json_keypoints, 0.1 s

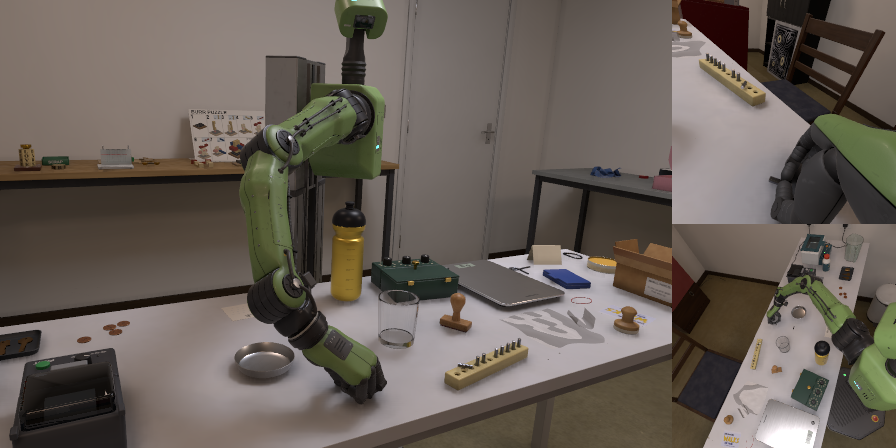R 248 -632 737, 7 38 -92, 98 -18 0, 0, tips 18 37 106, 19 54 108, 7 44 67, -10 42 60. Base. Camera 403 -1352 1196, -27 93 -24, 96 28 4
{"arm": {"points": [239.5, -676.5, 847.6, 237.8, -629.7, 736.7, 257.4, -633.3, 736.6], "thumb": [17.7, 37.4, 106.3], "index": [18.8, 54.2, 107.8], "middle": [6.8, 43.6, 67.4], "ring": [-10.1, 41.7, 60.1]}, "base": [0.0, 0.0, 0.000]}

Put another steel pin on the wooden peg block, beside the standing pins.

{"arm": {"points": [239.6, -676.7, 847.5, 237.1, -629.6, 736.6, 258.2, -633.5, 736.5], "thumb": [17.7, 33.3, 106.3], "index": [18.8, 57.8, 107.7], "middle": [6.8, 43.7, 66.9]}, "base": [0.1, 0.0, 0.000]}
